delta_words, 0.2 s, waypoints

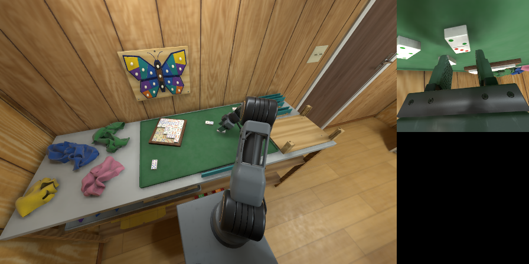R 152 639 619, -55 82 15, -27 0 -96, 42. Base. Camera 689, 0 75 67, 100 0 0

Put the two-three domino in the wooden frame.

R right 3 up 16 near 1 tipnear 3 tipright 8 B500500500
